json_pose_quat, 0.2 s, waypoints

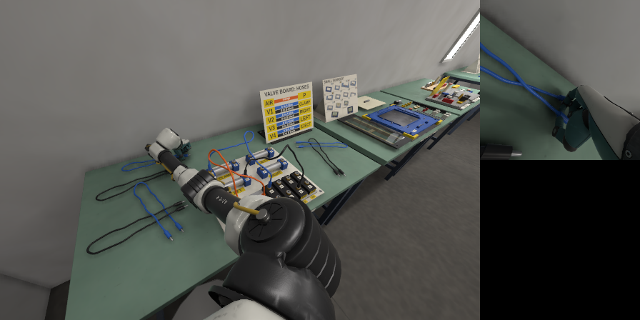R 585 -564 3, -17 -14 -98, 63 -77 0, 0, tips 18 35 105, 19 57 108, 7 43 65, -10 41 58, -21 40 53. Base. Head -64 40. Camera 49 -81 588, 30 -68 -66, -90 -43 4
{"arm": {"position": [0.585, -0.564, 0.003], "rotation": [0.035, 0.936, 0.335, -0.105], "gripper": 0.000, "thumb": [0.018, 0.035, 0.105], "index": [0.019, 0.057, 0.108], "middle": [0.007, 0.043, 0.065], "ring": [-0.010, 0.041, 0.058], "little": [-0.021, 0.040, 0.053]}, "base": [0.000, 0.000, 0.000], "head": [-1.125, 0.706]}

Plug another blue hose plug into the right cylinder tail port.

{"arm": {"position": [0.586, -0.565, 0.035], "rotation": [0.036, 0.935, 0.336, -0.106], "gripper": 0.001, "thumb": [0.020, 0.051, 0.097], "index": [0.022, 0.040, 0.096], "middle": [0.007, 0.044, 0.063], "ring": [-0.010, 0.042, 0.056], "little": [-0.021, 0.041, 0.051]}, "base": [0.000, 0.000, 0.001]}
